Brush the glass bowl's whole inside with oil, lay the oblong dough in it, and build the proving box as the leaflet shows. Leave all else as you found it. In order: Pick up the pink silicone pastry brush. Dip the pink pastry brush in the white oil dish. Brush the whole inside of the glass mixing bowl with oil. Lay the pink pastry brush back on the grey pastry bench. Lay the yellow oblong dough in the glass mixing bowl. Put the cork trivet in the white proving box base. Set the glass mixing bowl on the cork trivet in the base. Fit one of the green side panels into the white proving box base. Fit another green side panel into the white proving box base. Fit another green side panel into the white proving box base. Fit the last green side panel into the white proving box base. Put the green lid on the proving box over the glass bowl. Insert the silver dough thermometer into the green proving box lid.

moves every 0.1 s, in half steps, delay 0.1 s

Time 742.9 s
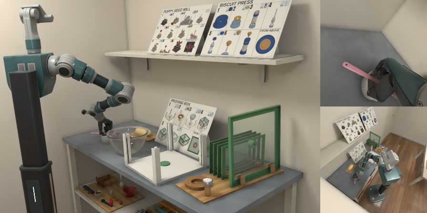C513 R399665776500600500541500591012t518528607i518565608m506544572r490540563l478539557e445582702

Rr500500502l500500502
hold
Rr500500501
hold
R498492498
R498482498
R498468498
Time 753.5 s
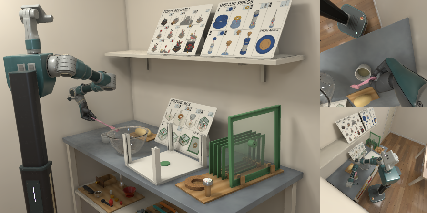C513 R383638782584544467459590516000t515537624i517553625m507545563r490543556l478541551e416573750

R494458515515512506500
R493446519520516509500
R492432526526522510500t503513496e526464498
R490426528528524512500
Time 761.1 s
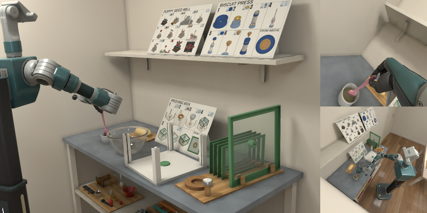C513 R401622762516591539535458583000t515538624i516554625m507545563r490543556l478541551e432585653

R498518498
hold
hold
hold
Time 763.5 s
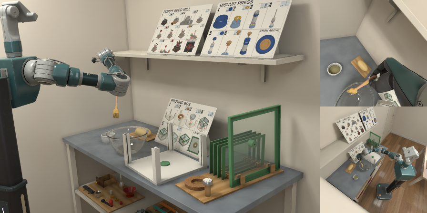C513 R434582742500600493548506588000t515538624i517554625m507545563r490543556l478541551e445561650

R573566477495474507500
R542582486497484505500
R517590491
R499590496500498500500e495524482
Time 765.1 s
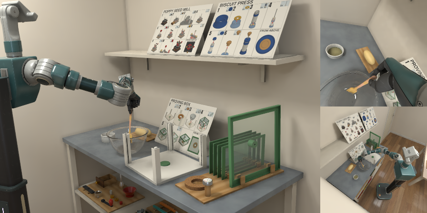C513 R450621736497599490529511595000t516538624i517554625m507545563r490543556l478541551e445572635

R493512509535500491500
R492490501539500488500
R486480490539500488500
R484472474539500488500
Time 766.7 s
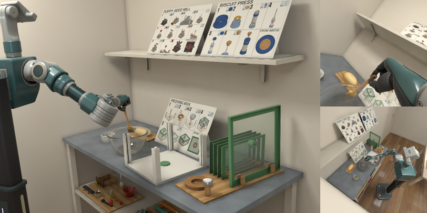C513 R442610717522580556530440574000t516538624i517554625m507545563r490543556l478541551e435580590

R517530530462508516500
R511524521462506516500
R510520513464504518500
R509518509464502518500
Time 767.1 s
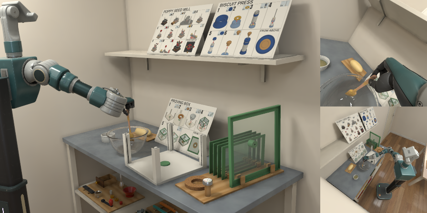C513 R446617723515594532541465584000t516538624i517554625m507545563r490543556l478541551e443575604

R509520509464502518500
R510518511464504518500
R510520513464504518500
R510520511466502517500
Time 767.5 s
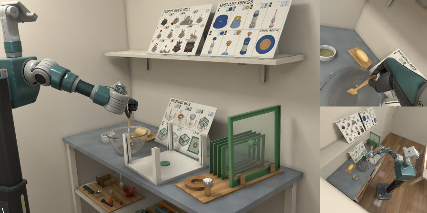C513 R449622723503600507546493589000t516538624i517554625m507545563r490543556l478541551e444576616

R510520511468502517500
R510526515474502512500
R512534525483502507500
R516534538
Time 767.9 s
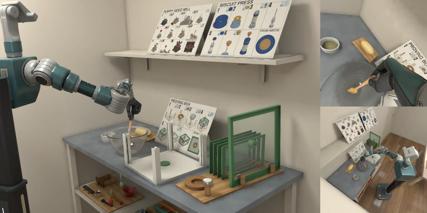C513 R451627725491598484547518587000t516538624i517554625m507545563r490543556l478541551e443578629

R522526553502500498500
R521508556513500492500
R515490548524500486500
R505476521534502481500
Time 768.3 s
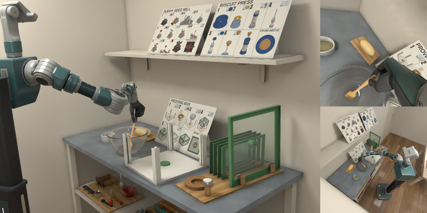C513 R455632735491598484547519586000t516538624i517554625m507545563r490543556l478541551e439581639

R491470497535502480500
R483466478535500480500
R478464473535500480500
R475466467535500480500
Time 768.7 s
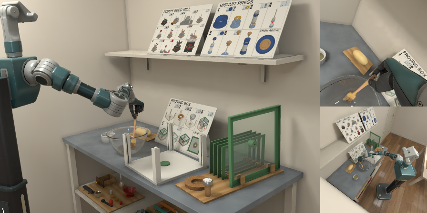C513 R456627738504600507548492587000t516539624i517554625m507545563r490543556l478541551e440582630

R475466465536500482500
R474466463536500482500
R474466461535500480500
R474464459535502480500e479512428
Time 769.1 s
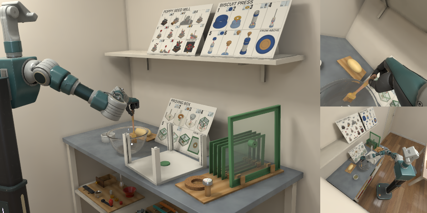C513 R452620732517593532545464582000t516539624i517554625m507545563r490543556l478541551e440583614

R474460461535502480500
R476450461535502480500t501511496
R476448459532502483500
R476472449515508492500
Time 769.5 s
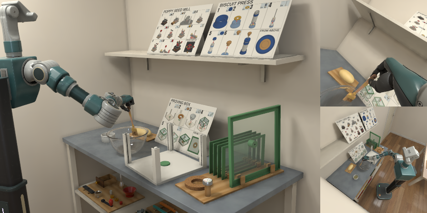C513 R447610725529579554538439569000t516539624i517554625m507545563r490543556l478541551e434587600

R480506446496516503500
R496526474482516513500
R513532508472512518500
R520530525470510519500
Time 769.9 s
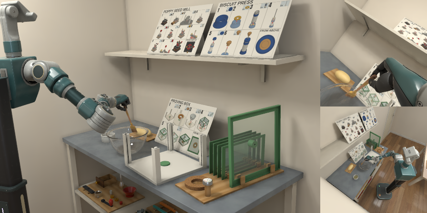C513 R443609716533578553543438565000t516539624i517554625m507545563r490543556l478541551e430589593

R518528526472508516500
R511518517480504513500
R505510507487502508500
hold
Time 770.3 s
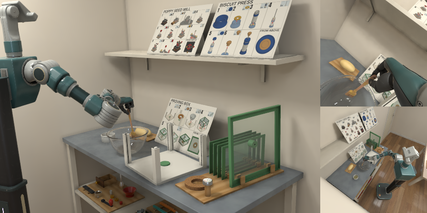C513 R448615721526590535554456572000t516539624i517554625m507545563r490543556l478541551e436587603

R498500500
hold
hold
hold
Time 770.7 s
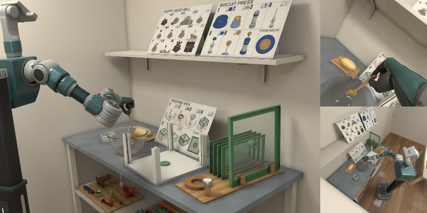C513 R448616721525591533554459573000t516539624i517554625m507545563r490543556l478541551e436587605

hold
hold
hold
R501502504497502505500
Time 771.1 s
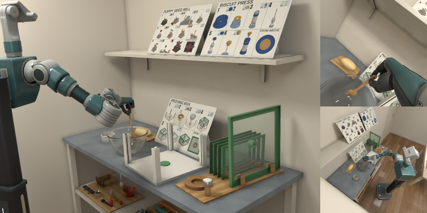C513 R448616721525591533554459573000t516539624i517554625m507545563r490543556l478541551e436587605

R507504509491502507500
R515508518484502513500
R519514521478502517500
R522516527473504520500
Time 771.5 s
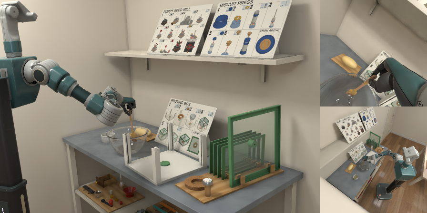C513 R450618723520594527557466575000t516539624i517554625m507545563r490543556l478541551e437586609

R527518530471504523500
R527518532469504525500
R527520530471504523500
R520522527482502513500
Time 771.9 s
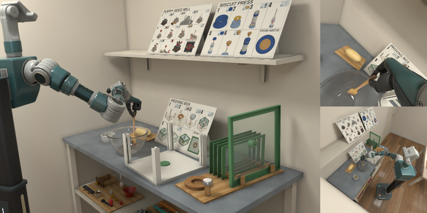C513 R455622728504600507563492577000t516539624i517554625m507545563r490543556l478541551e439586623

R515524520494502503500
R508514511511502490500
R503496504523502480500
R495484493530502473500
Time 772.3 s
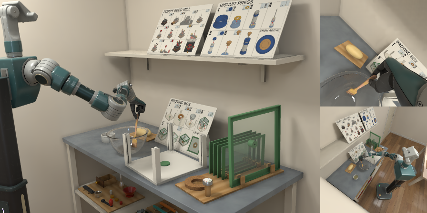C513 R459627733500600501565499576000t516539624i517554625m507545563r490543556l478541551e437587630

R485476484532500473500
R476470477530500473500e497506438
R473468472530500473500e495506438
R469468468531500475500e487510437
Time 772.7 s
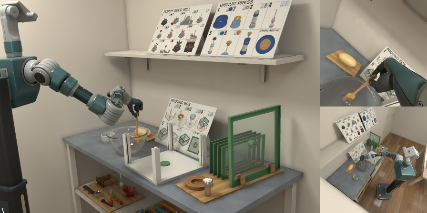C513 R458622731519596522562471573000t516539624i517554625m507545563r490543556l478541551e436589619

R468468464531500475500e479514439
R469456466530502473500e477514443
R469450466530502473500
R464452461527504478500
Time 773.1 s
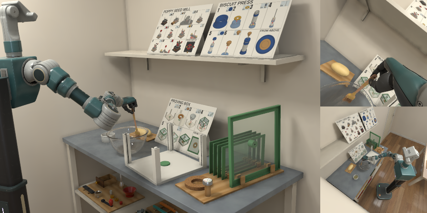C513 R452614725536584541554445564000t515539624i517555625m507545563r490543556l478541551e433591607

R461464453520506483500i502488496
R470490460504512497500
R484518474488514512500
R504534499477514522500
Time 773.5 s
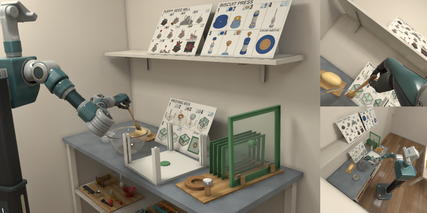C513 R446607717546573550550432554000t516539624i517554625m507545563r490543556l478541551e427595598

R519534515472510527500
R524532523472508529500
R521528519472508530500
R514524514474506530500
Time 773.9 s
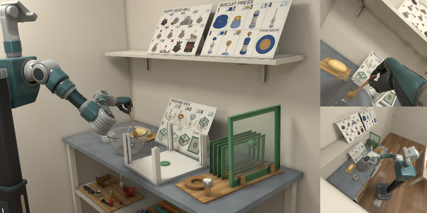C513 R449614718535588532565452559000t516539624i518554626m507545563r490543556l478541551e429595606

R510520511474504530500
R507518509474502530500
R507516509476502528500
R505510505487502518500
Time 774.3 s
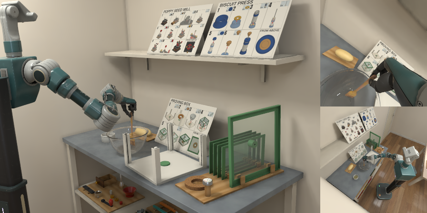C513 R451620720515598514575479563000t515539624i518554626m507545563r490543556l478541551e432594616

R500502500495502507500
hold
Rt503510497i501488495
hold
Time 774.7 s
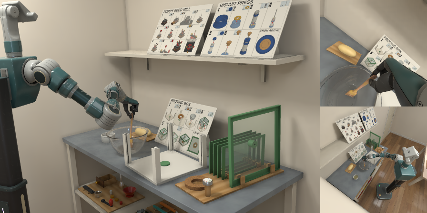C513 R452621721507599507577490563000t515539624i518554626m507545563r490543556l478541551e432594620

R498500500498500500500
R503508504490500512500
R505516507481502523500t501513495i501491496
R510520511478504528500
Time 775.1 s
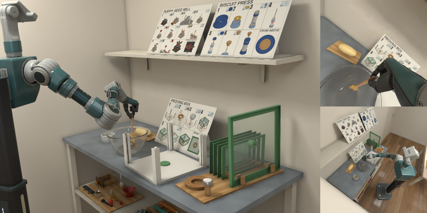C513 R452622721505600504577494563000t517537624i517553625m507545563r490543556l478541551e433594622

R510520511478504528500
R512528510483502521500t502511496i502490496
R519534515488500514500
R534534525495500505500
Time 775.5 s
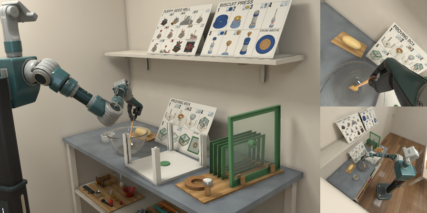C513 R454627723486598490578518560000t516538624i516554625m507545563r490543556l478541551e433593631

R548524535502500498500
R548506535512500486500
R538488527518500475500e505496493
R515476506524502468500
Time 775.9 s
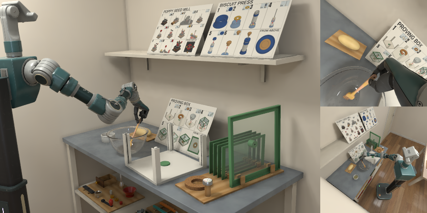C513 R463633729486598490578517561000t516539623i517555625m507545563r490543556l478541551e432592638

R495468491525502468500
R479464483525500468500
R475464480525500468500
R470466476525500468500
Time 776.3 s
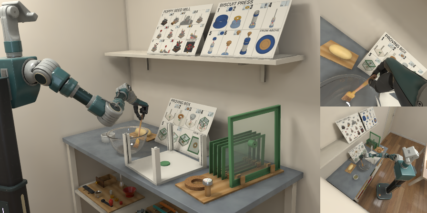C513 R465627730508599506579490561000t516539623i517554625m507545563r490543556l478541551e432593629

R468466473525500468500
R464466473524500468500
R463468471524502468500
R463464471525502468500
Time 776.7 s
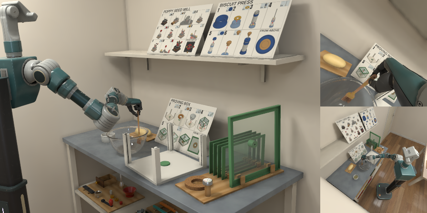C513 R460620725530592523573462557000t516539623i517555625m507545563r490543556l478541551e430596617

R463458471525500468500t501510497i502488496e485508454
R463448471524502468500
R463446469520504473500
R456474464508510489500
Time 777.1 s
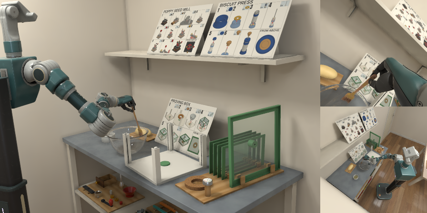C513 R453610720550578538561437548000t516539624i517554625m507545563r490543556l478541551e426599608

R456506464497514505500
R479528483487514520500
R509534505482512529500
R525530516482510529500
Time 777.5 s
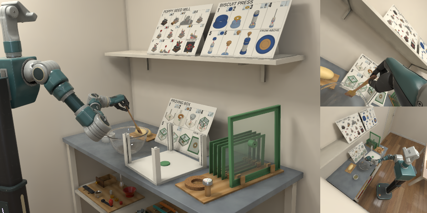C513 R446609714552578535565437542000t516538624i518554625m507545563r490543556l478541551e422603607

R523526517484506525500e514494536
R514518510487504518500
R509510503492504513500
hold
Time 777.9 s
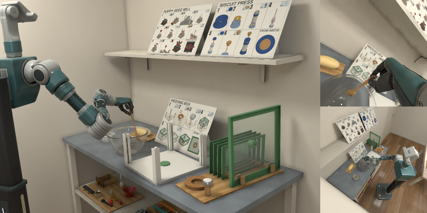C513 R451616717539589522577455545000t516538624i518554625m507545563r490543556l478541551e423603614

R498498500
hold
hold
hold
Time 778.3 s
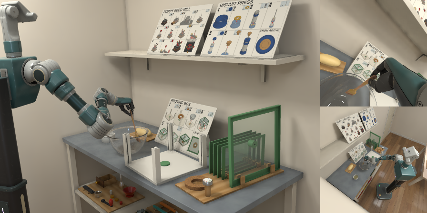C513 R451616717536591521579458544000t516538624i518554625m507545563r490543556l478541551e423603615

hold
hold
hold
R502502502497500505500
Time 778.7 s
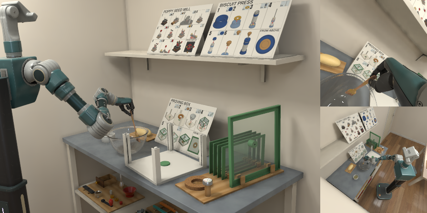C513 R451616717536591521579458544000t516538624i518554625m507545563r490543556l478541551e423603615

R511506504494500511500
R520510511489502518500
R526514514485504524500
R531516518482504529500
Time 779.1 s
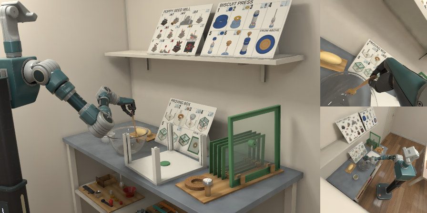C513 R454618718530594516582466545000t516538624i518554625m507545563r490543556l478541551e424602618

R535518519481504533500
R536518521479504534500
R533520519480504531500
R528522514489504518500
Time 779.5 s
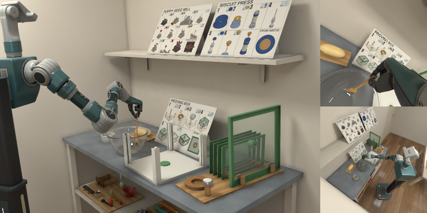C513 R460622721508600502589492545000t516538624i518554625m507545563r490543556l478541551e427600629

R523524507496504503500
R512512500508502485500
R503496495514500472500
R490482489519500463500
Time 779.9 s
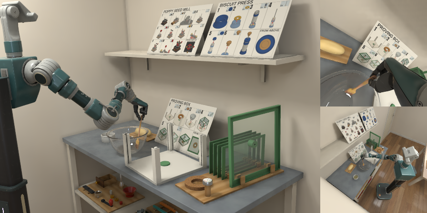C513 R466627724503600498590498543000t516538624i518554625m507545563r490543556l478541551e427599633

R482474487518500461500
R471470482519500463500
R464466479519502463500e491508457
R458466478517502463500
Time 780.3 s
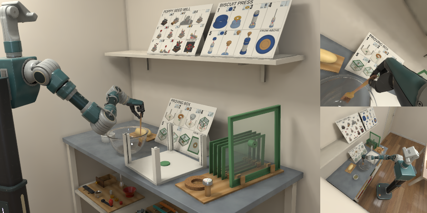C513 R464622722529595511586469542000t516538624i518554625m507545563r490543556l478541551e425602624

R458464476517500463500
R458456478517500463500
R458446478517502463500
R445456474514506472500
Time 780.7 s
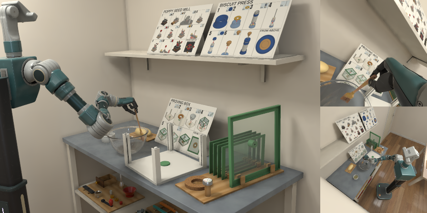C513 R457614718552582522574443536000t516538624i518554625m507545563r490543556l478541551e423604616

R437474469508510483500
R456502478499512504500
R489524494491514524500
R517534508487512534500t503511496e497506535
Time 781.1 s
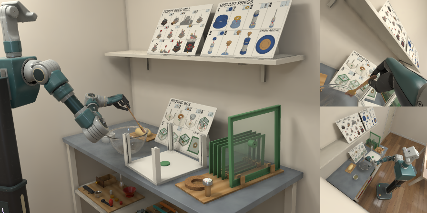C513 R447608713563574523568433529000t516538624i518554625m507545563r490543556l478541551e417608615

R526536512485510537500e504500538
R526530512486508539500e504498538
R520526511488506538500e501498536
R514522510488504538500e503496536
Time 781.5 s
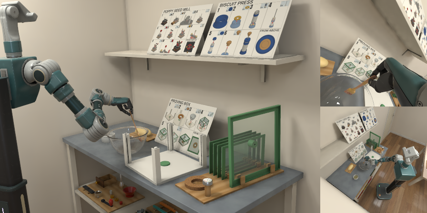C513 R451616714543590511585456528000t517538624i518554625m507545563r490543556l478541551e417608623

R511520508490504538500
R512518510490504540500
R510518511490504538500
R510518511490504538500
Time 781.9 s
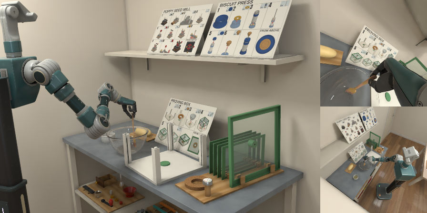C513 R453621716517599503595483527000t517538624i518554625m507545563r490543556l478541551e417608630

R510520511490502538500
R511520508489502536500
R513524508491502532500
R525532506495502519500
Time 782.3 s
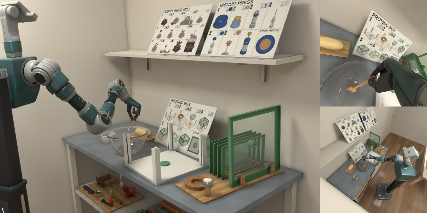C513 R455626718489599495596512525000t517538624i518554625m507545563r490543556l478541551e418606639

R539536504
R559528503501500494500
R569512504504500485500
R552492498508500473500
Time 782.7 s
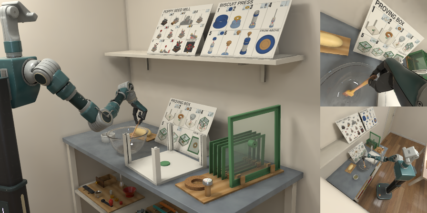C513 R463632719481598492595520524000t517538624i518554625m507545563r490543556l478541551e419603642

R521478493509502464500t501510497i501488495
R490468485510502460500
R473464484512500458500
R465464485510500458500
